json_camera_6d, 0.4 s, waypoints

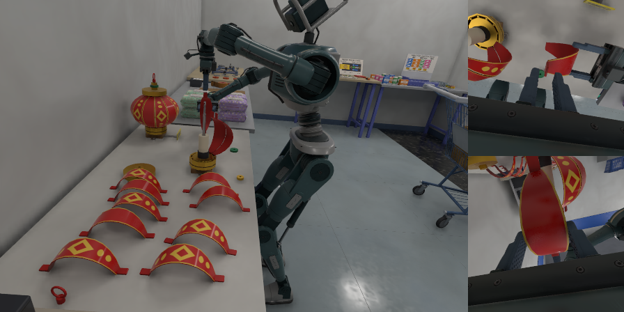R -140 -229 1386, 0 42 -91, 100 7 3, 61. L -130 -316 1269, -8 91 41, 0 -41 91, 22. Base. Camera 1319, 8 -91 -41
{"right": {"position": [-0.140, -0.229, 1.386], "rotation": [-0.077, 0.907, 0.414, 0.997, 0.072, 0.028], "gripper": 0.061}, "left": {"position": [-0.130, -0.316, 1.269], "rotation": [-0.997, -0.072, -0.031, 0.001, -0.414, 0.910], "gripper": 0.022}, "base": [0.000, 0.000, 0.000]}

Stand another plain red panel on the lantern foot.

{"right": {"position": [-0.140, -0.230, 1.386], "rotation": [-0.083, 0.906, 0.416, 0.997, 0.077, 0.030], "gripper": 0.058}, "left": {"position": [-0.132, -0.290, 1.282], "rotation": [-0.997, -0.073, -0.030, 0.003, -0.413, 0.911], "gripper": 0.000}, "base": [0.000, 0.000, 0.000]}
